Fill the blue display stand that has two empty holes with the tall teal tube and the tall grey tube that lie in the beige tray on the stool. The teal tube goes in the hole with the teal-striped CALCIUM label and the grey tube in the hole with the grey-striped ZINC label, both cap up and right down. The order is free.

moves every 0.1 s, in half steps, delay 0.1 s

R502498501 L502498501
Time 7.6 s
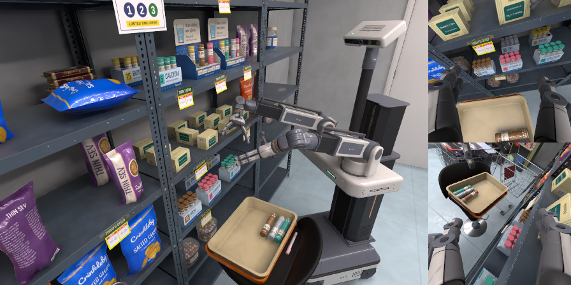C526 R521641548484553417406466496126t500425646i512574647m488574647e555616600 L531639488430557543564524573126t500575645i512426647m488426647e594613474

hold
hold
L502496501
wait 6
L502496501
L502492501
R502498501e500498500 L502488501e500490500
L502482501
Re502498501 L502478501e501480498
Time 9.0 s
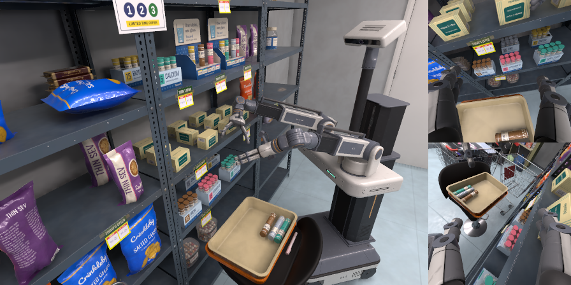C526 R521641548484553417406466496126t500425646i512574647m488574647e555615600 L531638488430557543564524573126t500575645i512426647m488426647e594610474

Re502498501 L502474501e501476498
R502498501e502496501 L502468501e501470498
Re502496501 L502466501e499468502
Re502494501 L502464501e499466502
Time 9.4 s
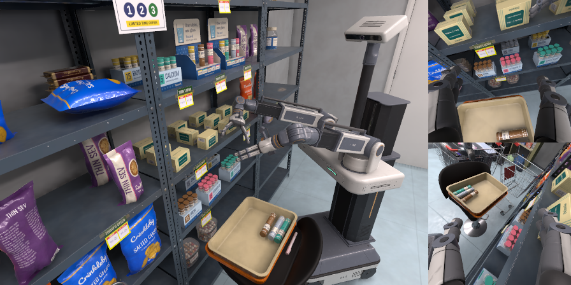C526 R521641548484553417406466497126t500425646i512574647m488574647e555614600 L531632488430557543564524573126t500575645i512426647m488426647e594604474

Re502494501 L502460501e500462500
Re502494501 L502458501e500460500
Re502494501 L504456501e500460500
Re502492501 L504454501e502458501
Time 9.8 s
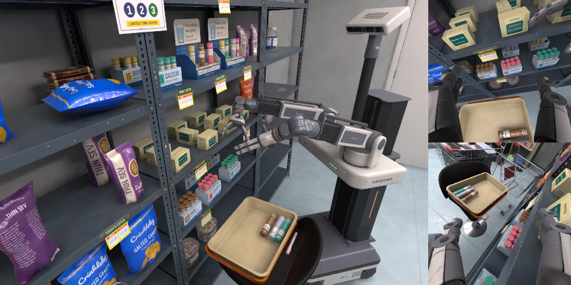C526 R521642548484553417406466497126t500425646i512574647m488574647e556613600 L531623488430557543564524573126t500575645i512426647m488426647e594596474

Re500494500 L502452501e499458497
Re500494500 L502454501e500458500
Re500492500 L502458501e500462500
Re500492500 L502460501e500464500
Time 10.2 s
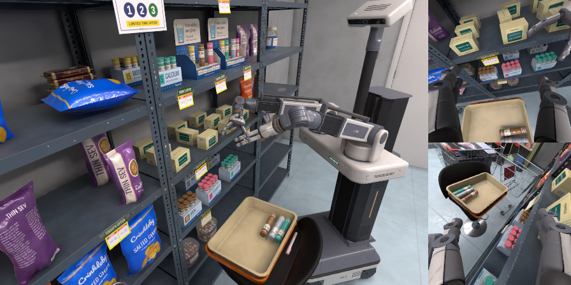C526 R521642548484553417406466497126t500425646i512574647m488574647e556612600 L531614488430557543564524573126t500575645i512426647m488426647e594587474

Re500492500 L502462501e500466500
Re500494500 L502468501e500470500
Re500492500 L502466501e500468500
Re500492500 L502464501e500466500
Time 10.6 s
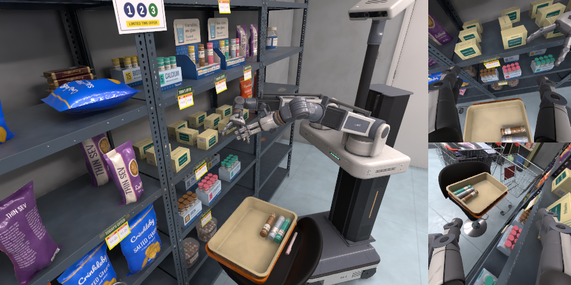C526 R521642548484553417406466497126t500425646i512574647m488574647e556610600 L531607488430557543564524573126t500575645i512426647m488426647e594579474

R502496501e500492500 L502464501e500466500
Re500492500 L502468501e500470500
Re500492500 L502474501e502474501
Re500494500 L502478501e502478501
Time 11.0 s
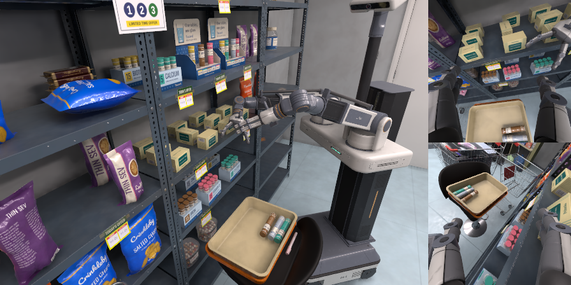C526 R521641548484553417406466497126t500425646i512574647m488574647e556609600 L531600488430557543564524573126t500575645i512426647m488426647e594573474

L504482501
R502496501e500496500 L504486501e502490501
L502490501
hold
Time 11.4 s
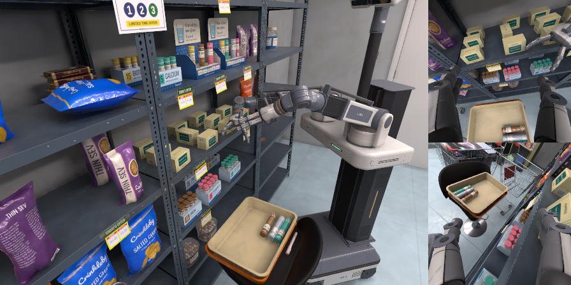C526 R521641548484553417406466496126t500425646i512574647m488574647e556608600 L531597489430557543564524573126t500575645i512426647m488426647e594570474

hold
R503494497t500501500i500499500m500499500 L504498500t500499500i500501500m500501500
R510482485496504500500t500509500i500491500m500491500 L508508497501494498500t500495500i500505500m500505500
R519466469493510501500t500512500i500488500m500488500 L514522493500486496500i500505500m500505500
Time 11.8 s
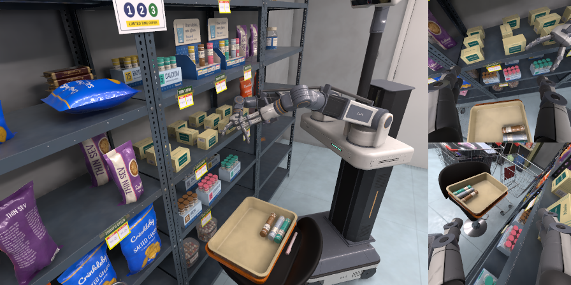C526 R522640546483552416406466498126t500428646i512571647m488571647e557608599 L531598488430557542563524574126t500573646i512428647m488428647e595571475

R526450463489516500500t500511500i500489500m500489500 L520538488499478491500t500495500i500505500m500505500
R529438464487520501500t500508499i500490499m500490499 L523548486500472489500t500496500i500504500m500504500
R532430468485522500500t500507500i500489500m500489500 L525554486500470489500t500496500i500505500m500505500
R532424470484522502500t500506500i500489500m500489500 L526556484500468489500i500504500m500504500
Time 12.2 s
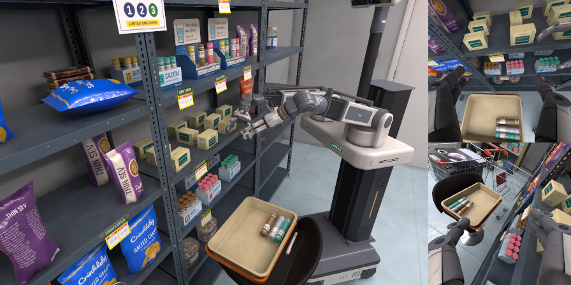C526 R527628538471545415407466514099t500440646i512556647m488556647e570602593 L535609485427563528550520585116t500567646i512434647m488434647e601578480

R528420473482524501500t500506500i500488500m500488500 L526558483500468489500t500497500i500504500m500504500
R523418475482524501500t500507500i500489497m500489497 L526560483501468487500t500497500i500504500m500504500
R514418480482524501500t500508500i500489492m500489492 L528558483501466487500t500497500i500504500m500504500
R507416483483524500500t500508500i500488486m500488486 L526558483501466487500t500497500i500504500m500504500
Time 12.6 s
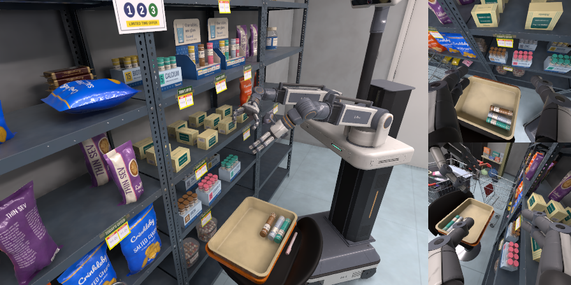C526 R531611533455534417412468535076t500448646i512542644m488542644e583594589 L541622480428569511529516594107t500563646i512439647m488439647e606586485

R499416487485522500500t500509497i500489487m500489487 L522556483499468487500t500497500i500504500m500504500
R491416490484520502500t500509493i500496493m500496493 L516556481499468487500t500497500i500504500m500504500
R490416494484520502500t500509490i500497496m500497496 L513556477500468489500t500497500i500504500m500504500
R491416496485522500500t500510487 L512558477500466489500t500497500i500504500m500504500
